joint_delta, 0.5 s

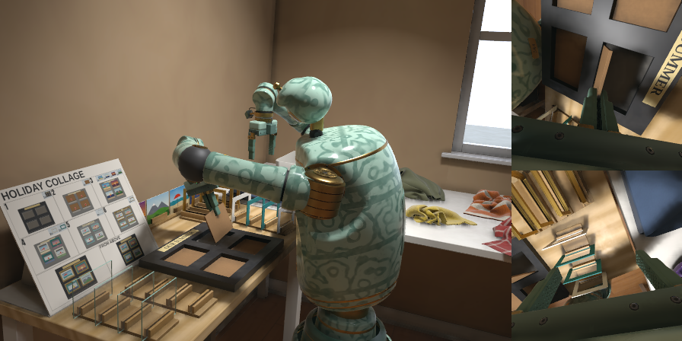R joints 158 88 -103 133 -126 155 -164, 324 -366 236, -1 0 -100, -50 -87 0, 110. L joints 114 -2 -98 77 -94 113 115, 429 -61 105, -42 5 -91, 87 -26 -42, 3. Torso joints 183. Base. Camera 151 1371 605, 11 -96 -24, -99 -12 6

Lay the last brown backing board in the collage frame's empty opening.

R500500500500501499501500 L490500488509493493502497
